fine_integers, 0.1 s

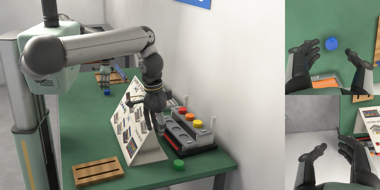R 501 -364 1126, 12 4 -99, -32 95 0, 29, tips 0 -24 145, 23 23 147, 0 23 147, -23 23 147. L 177 552 891, 0 0 -100, 8 100 0, 70, tips 0 45 145, 23 -42 147, 0 -43 147, -23 -43 146. Base. Camera 466 -1142 1617, -2 90 -43, 100 3 1
50080,-36424,112638,-4814,29729,302,2922,0,-2422,14505,2303,2270,14663,0,2270,14660,-2303,2258,14668,17723,55216,89117,1299,31350,45,6961,0,4464,14476,2303,-4246,14670,0,-4267,14695,-2303,-4274,14644,0,0,0

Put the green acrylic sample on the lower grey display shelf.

51387,-34863,110635,-5519,29874,254,4509,0,-3342,14506,2303,3142,14663,0,3185,14660,-2303,3130,14668,17772,55231,89101,1301,31352,42,7020,0,4501,14475,2303,-4282,14672,0,-4302,14697,-2303,-4266,14642,3,3,-4
